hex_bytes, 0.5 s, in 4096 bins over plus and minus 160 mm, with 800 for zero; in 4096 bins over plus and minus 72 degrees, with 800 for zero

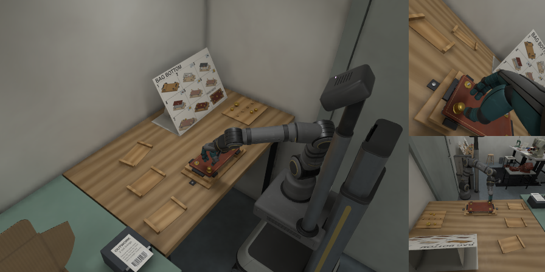R 30 911 909, 0 100 0, -67 0 75, 24, tips 12 21 104, 20 58 106, 6 57 105. Base. Camera 1006, 1 65 76, 100 -1 0

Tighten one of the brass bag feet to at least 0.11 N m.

7B17BC8AC84C7A580FB28800800800800800800800800800800800800
